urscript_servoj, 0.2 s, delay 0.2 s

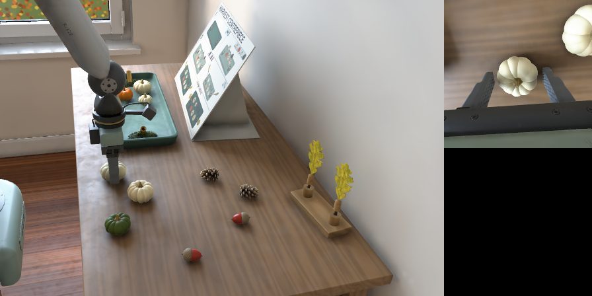R joints 45 17 -28 140 18 26 3, 140 -302 25, 0 0 -100, -100 3 0, 69. Torso joints 391. Camera -767 -252 635, 81 -28 -52, -29 -96 6
servoj([0.7902, 0.2903, -0.4967, 2.4488, 0.3056, 0.4591, 0.0517])
rq_move(94)
set_torso([0.391])

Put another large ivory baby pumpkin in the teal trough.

servoj([0.7925, 0.2985, -0.4911, 2.4484, 0.3152, 0.4521, 0.0470])
rq_move(143)
